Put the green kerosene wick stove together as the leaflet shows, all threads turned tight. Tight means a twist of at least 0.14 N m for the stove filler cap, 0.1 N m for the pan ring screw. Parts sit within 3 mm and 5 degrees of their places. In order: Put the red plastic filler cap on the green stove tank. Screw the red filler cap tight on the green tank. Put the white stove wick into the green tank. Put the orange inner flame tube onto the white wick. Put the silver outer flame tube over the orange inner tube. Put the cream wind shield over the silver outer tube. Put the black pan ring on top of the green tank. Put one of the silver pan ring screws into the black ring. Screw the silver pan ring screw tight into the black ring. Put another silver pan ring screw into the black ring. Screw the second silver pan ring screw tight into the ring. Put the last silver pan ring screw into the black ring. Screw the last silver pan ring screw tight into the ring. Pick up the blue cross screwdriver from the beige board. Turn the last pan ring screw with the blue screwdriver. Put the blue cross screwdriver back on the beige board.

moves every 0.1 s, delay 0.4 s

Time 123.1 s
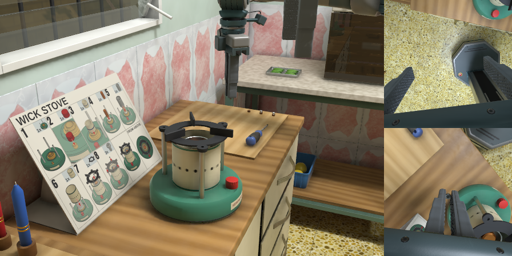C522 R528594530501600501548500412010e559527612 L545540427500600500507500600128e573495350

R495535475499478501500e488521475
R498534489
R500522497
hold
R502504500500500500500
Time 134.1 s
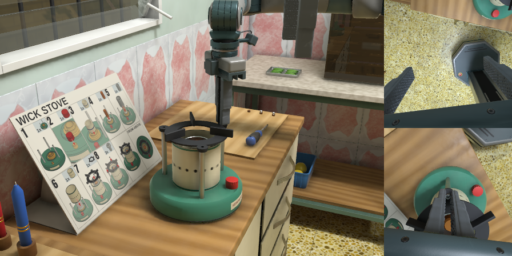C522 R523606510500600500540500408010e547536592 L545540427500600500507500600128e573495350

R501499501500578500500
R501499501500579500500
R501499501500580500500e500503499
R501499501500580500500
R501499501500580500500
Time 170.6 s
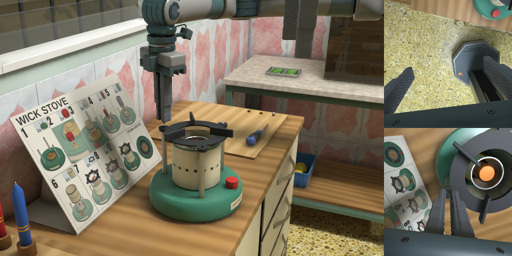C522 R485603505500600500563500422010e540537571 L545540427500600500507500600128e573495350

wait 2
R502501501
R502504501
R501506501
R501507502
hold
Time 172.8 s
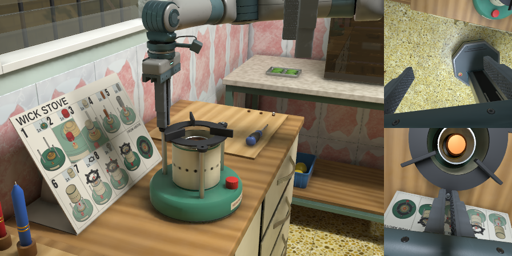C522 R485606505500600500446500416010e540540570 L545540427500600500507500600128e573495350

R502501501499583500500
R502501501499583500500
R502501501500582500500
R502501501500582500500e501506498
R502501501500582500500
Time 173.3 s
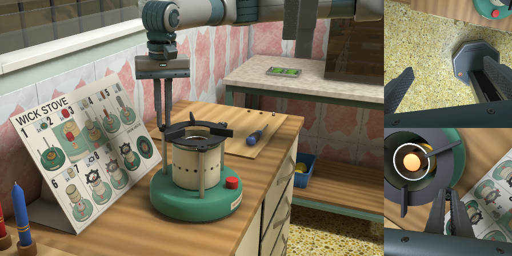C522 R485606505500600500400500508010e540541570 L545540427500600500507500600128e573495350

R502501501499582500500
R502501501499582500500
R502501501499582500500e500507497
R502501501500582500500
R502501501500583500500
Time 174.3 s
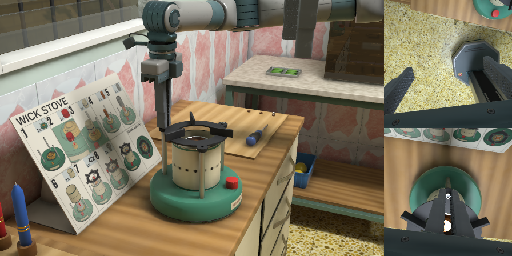C522 R485606505499600501561500579010e541546569 L545540427500600500507500600128e573495350

R502501501500558500500
R502501501500535500500
hold
hold
hold
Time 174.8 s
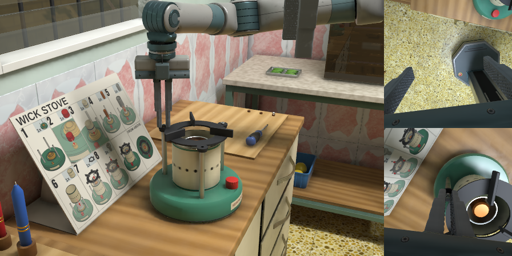C522 R485606505500600500599500485010e541549569 L545540427500600500507500600128e573495350

hold
R502501501500500500510
hold
hold
hold
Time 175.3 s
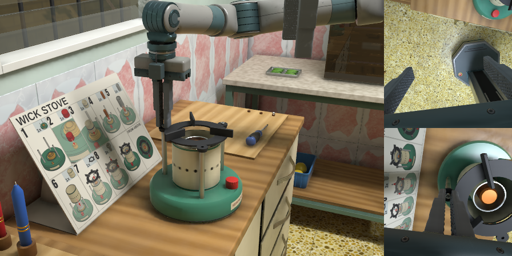C522 R485606505499600500594501465010e541549569 L545540427500600500507500600128e573495350

R501498501500496500500
R501498501500477500500
R501499501500454500500
R502499501500435500500e498492499
R502499502500425500500
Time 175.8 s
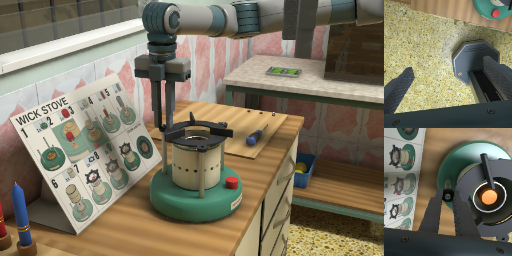C522 R485607505500600500594500467020e541550569 L545540427500600500507500600128e573495350

R501499502500422500500
R501498501500421500500
R501499501500420500500e498491498
R501499501500420500500
R501499501500420500500
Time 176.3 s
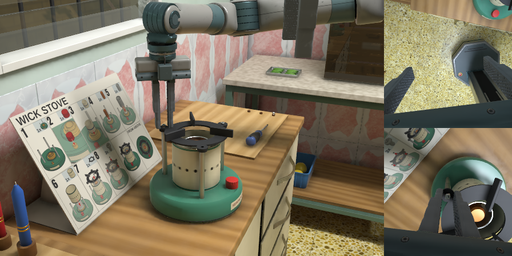C522 R485607505499600500587500549020e541547569 L545540427500600500507500600128e573495350

R502499501500420500500
R502498501500420500500e499493499
R501498502500420500500
R501498501500420500500
R501499501500420500500
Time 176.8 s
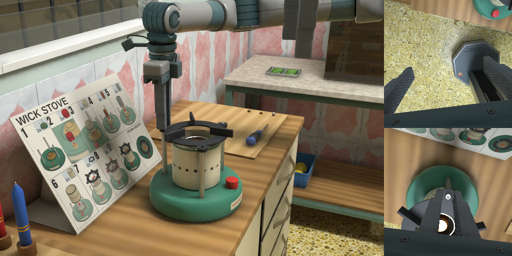C522 R485607505500600500511500599020e541545570 L545540427500600500507500600128e573495350

R501499501500420500500e499494497
R501499501500420500500
R502499501500420501500
R502499501500420501500
R502499501500420501500e498495497
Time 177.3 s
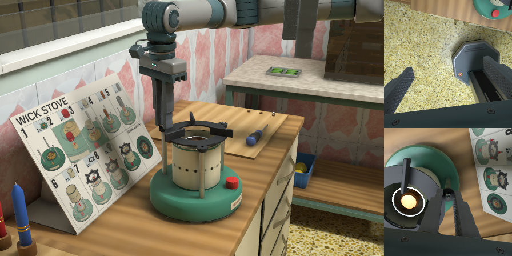C522 R485607505500600500419500558020e540542570 L545540427500600500507500600128e573495350

R501499501500420500500
R501499501500420500500
R501499501500420500500
R501498501500420500500e500497498
R502498501500424500500
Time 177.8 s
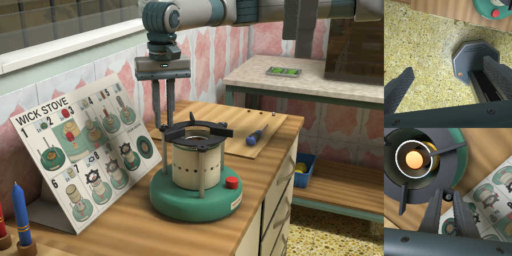C522 R485607505500600500409500458020e540540570 L545540427500600500507500600128e573495350

R502498501500443500500
R502499501500466500493
hold
R501499501500495500494
hold
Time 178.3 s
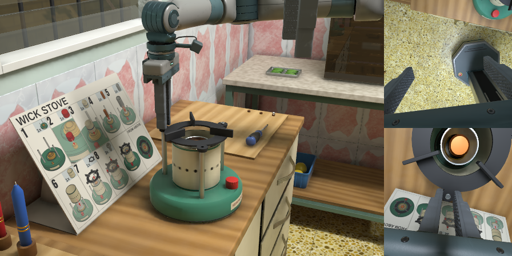C522 R485606505500600500487500401020e540539570 L545540427500600500507500600128e573495350

R501499501499500500496
hold
R501499501499504501500
R501499501500524501500
R501499501500547501500e499501497
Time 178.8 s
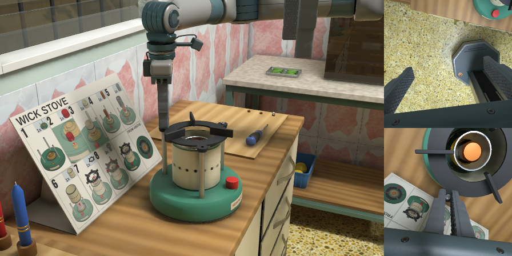C522 R485606505500600500501500400010e540539570 L545540427500600500507500600128e573495350

R501499501500566500500
R501499501500575500500
R501499501500578500500e500503497
R501499501500579500500
R501499502500580500500
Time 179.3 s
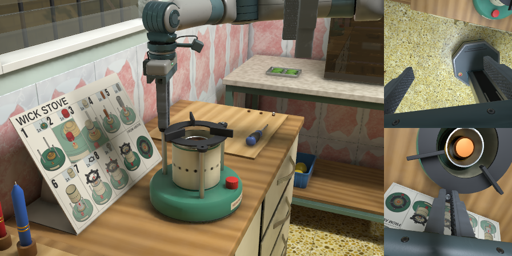C522 R485606505500600500456500410010e540539570 L545540427500600500507500600128e573495350

R501499502500580500500e500505497
R501499502500580500500
R502499502500580500500e500503498
R502499502500580500500
R502499502500580500500
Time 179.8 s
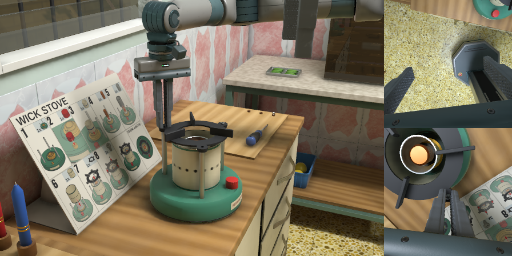C522 R485606504500600500400500494010e540541570 L545540427500600500507500600128e573495350

R502499502500580500500
R502499502500580500500e500506496
R502500501500580500500
R502500501500580499500
R503500501500580499500e501505497
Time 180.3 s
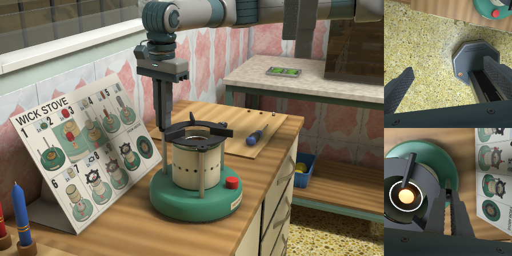C522 R485607505499600500437500578010e540543570 L544540427500600500507500600128e573495350

R503500501499580500500
R503500501500580500500
R503500501500580500500
R502500501499580500500e500508496
R502500501499580500500
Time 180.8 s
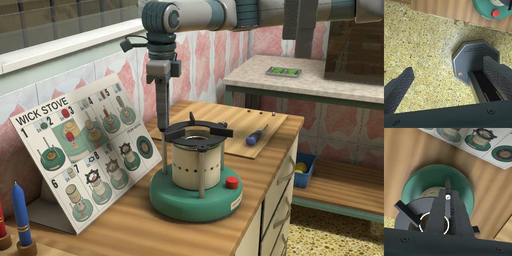C522 R485607505500600500537500593010e541545570 L545540427500600500507500600128e573495350

R502500501499580500500
R502500501499576500500
R502500500500557500500
hold
hold
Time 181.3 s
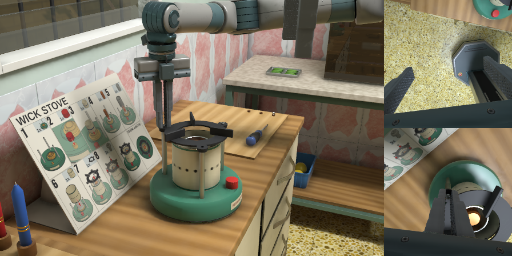C522 R485607505500600500599500514010e541548569 L545540427500600500507500600128e573495350

hold
hold
hold
R502500500499500500510
hold
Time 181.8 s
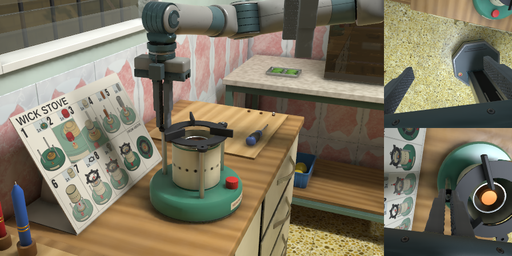C522 R485607505500600501594500465010e541550568 L545540427500600500507500600128e573495350

R501499501499496500500e500496501
R501498501500476500500
R501498501500453500500
R501499501500435500500
R501499501500425500500
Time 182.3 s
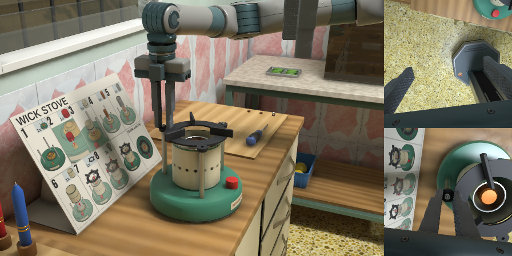C522 R485607505500600500594500465020e541550569 L545540427500600500507500600128e573495350

R501499502500422500500e499492500
R501498501500421500500
R501499502500420500500
R502499501500420500500e499491500
R502499501500420500500
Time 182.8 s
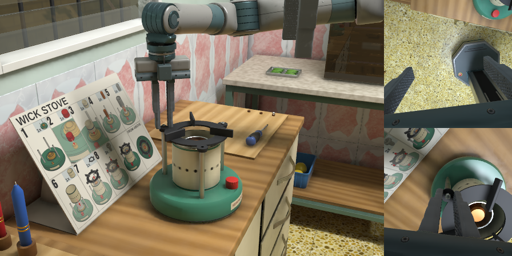C522 R485607505500600500592500540020e541547569 L545540427500600500507500600128e573495350

R502499501500420500500
R501498501500420500500
R501499501500420500500
R501499501500420500500e499494498
R501499501500420500500
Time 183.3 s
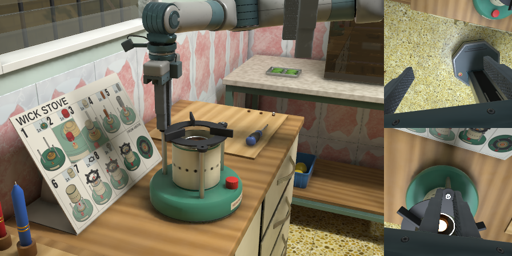C522 R485607505500600500500500600020e540544570 L545540427500600500507500600128e573495350

R501499501500420500500
R501499502500420500500
R502499501500420500500e499494498
R502499501500420500500
R502498501500420500500
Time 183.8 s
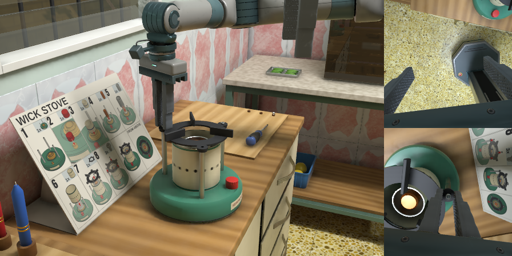C522 R485607505500600500413500549020e540542570 L545540427500600500507500600128e573495350

R501499501500420500500
R501499501500420500500
R501499501500420500500e499495497
R501499501500420500500
R501499501499424500500
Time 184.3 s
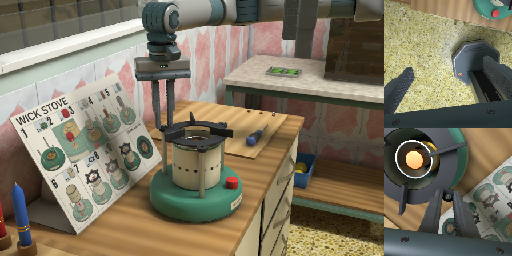C522 R485607505500600500409500458020e540540570 L545540427500600500507500600128e573495350

R502499501499444500500
R501499501499466500493
hold
R501499501500495501495
hold
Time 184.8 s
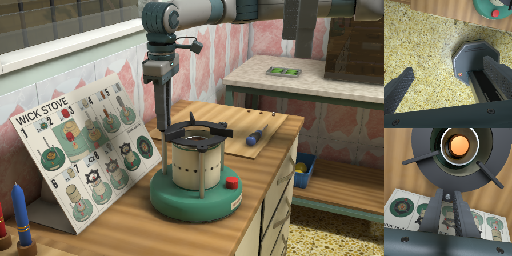C522 R485607505500600500487500401020e540539570 L545540427500600500507500600128e573495350

R502499501500504500497
R502499501500524500500
R502499501500547500497e499502496
R502499501500565500497
R502499501500575500497
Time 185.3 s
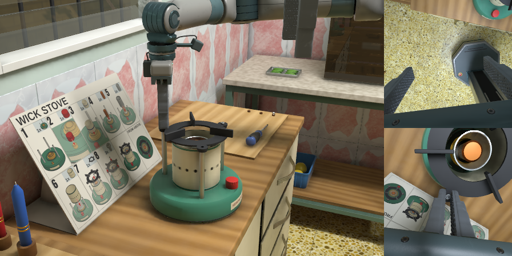C522 R485607505500600500500500400010e540539571 L545540427500600500507500600128e573495350

R502499501500578500497e500504497
R502499501500580500497
R502499501500580500497
R502499501500580500497e500503497
R502499501500580500500
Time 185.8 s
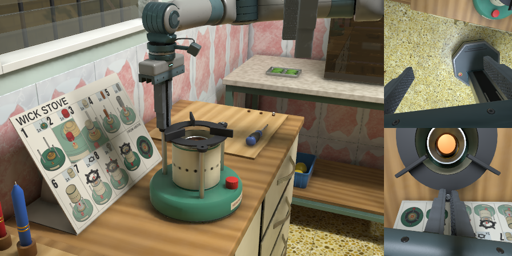C522 R485607505500600500423500436010e540540570 L545540427500600500507500600128e573495350

R502499501500580500500
R502499501500580500500
R502499501500580500500e500506496
R502499501499580500500
R502499501499580500500
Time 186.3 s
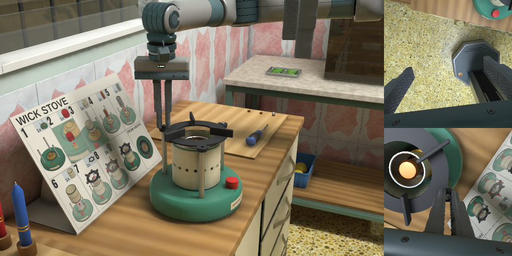C522 R485607505500600500403500525010e540541570 L545540427500600500507500600128e573495350

R502499501499580500497e499505496
R502499501500580500500
R502499501500580500500
R502499501500580500500
R502499501500580500500e501507497
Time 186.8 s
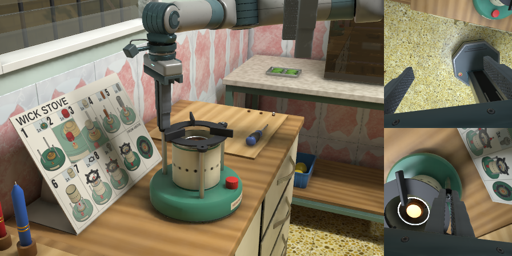C522 R485607505500600500485500599010e541544570 L545540427500600500507500600128e573495350

R502499501499580500500
R502499501499580500500
R502499501499580500500e500506497
R502499501500580500500
R502499501500576500500
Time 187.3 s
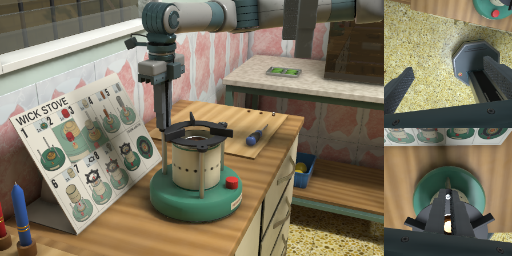C522 R485607505500600500578500562010e541546569 L545540427500600500507500600128e573495350

R502499501500557500500
R502500501500534500500
hold
hold
hold
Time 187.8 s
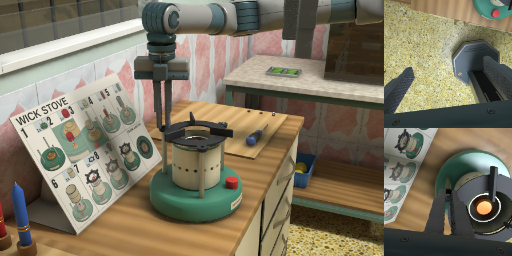C522 R485607505500600500596500472010e541549569 L545540427500600500507500600128e573495350

hold
R502499501500500500510
R502499501500500500509
hold
hold
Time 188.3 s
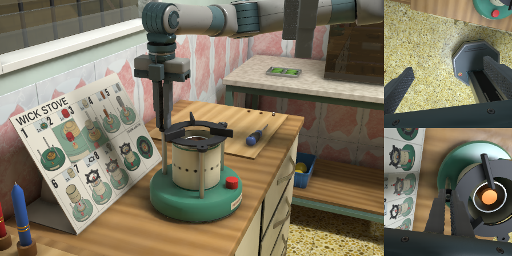C522 R485607505500600500593500464010e541549569 L545540427500600500507500600128e573495350

R501500501500496500500
R501500501500476500500
R501500501500453500500
R501500501500434500500e499492500
R501500501500425500500
R501500501500422500500
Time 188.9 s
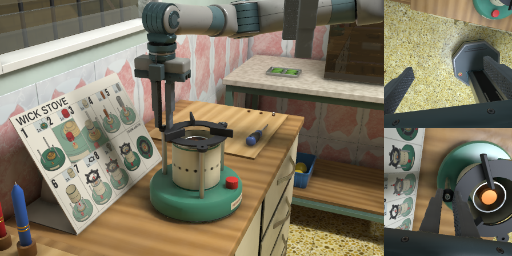C522 R485607505500600500594500466019e541549569 L545540427500600500507500600128e573495350

R501500501500421500500
R501500502500420500500e499492500
R502500502500420500500
R502500501500420500500
R502500501500420500500
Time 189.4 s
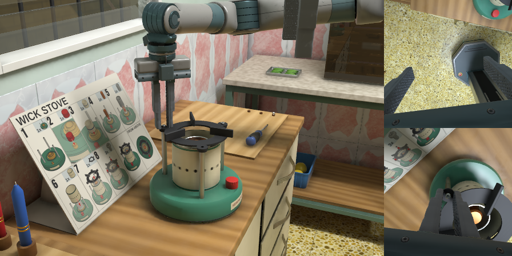C522 R485607504500600500587500549019e541546569 L545540427500600500507500600128e573495350

R501500502500420500500e498494497
R500500502500420500500
R500500501500420500500
R501500501500420500500
R502500501500419500500e499495498
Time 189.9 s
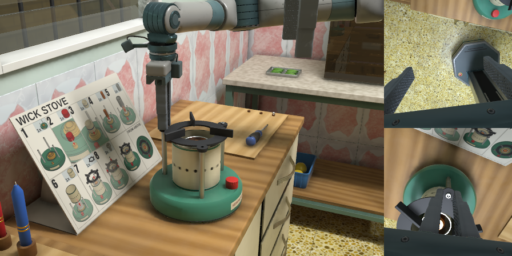C522 R485607505500600500490500599019e541544570 L545540427500600500507500600128e573495350

R502500502501419500500
R501500501500420500500
R501499501500420500500
R501500501500420500500e499497497
R501500501500420500500
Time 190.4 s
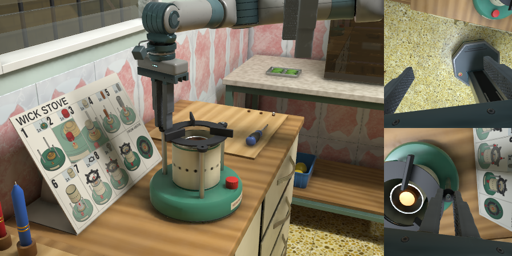C522 R485607505500600500413500549019e540542570 L545540427500600500507500600128e573495350

R502500500500420500500
R502500500500420500500e499496497
R502500500500419500500
R502500501500423500500
R501500501500443500500
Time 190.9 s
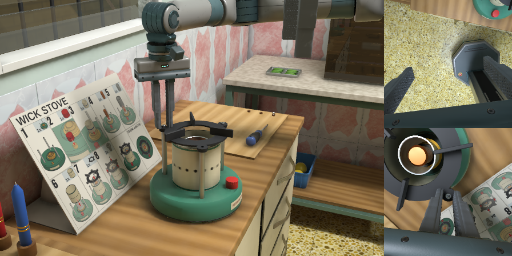C522 R485607505500600500420500440019e540540570 L545540427500600500507500600128e573495350

R501500501500466500493
hold
hold
R502500501499499500496
hold
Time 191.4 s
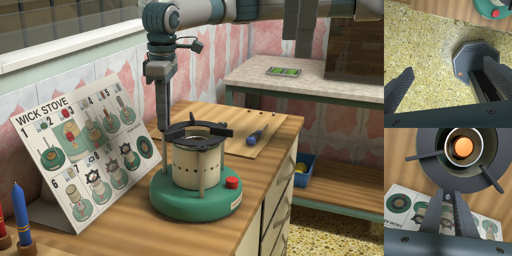C522 R485607505500600500493500400019e540539570 L545540427500600500507500600128e573495350

R502500501500500500497
R502500501500504500500
R502500501500524500497
R502500501500547500497e499501496
R502500501500566500500
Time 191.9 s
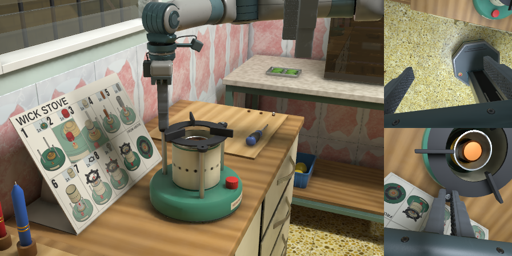C522 R485607505500600500501500400010e540539570 L545540427500600500507500600128e573495350

R502500501500576500500
R502500501500579500500e500504497
R502500501500581500500
R502500501500581500500
R502500501500581500500e500504497
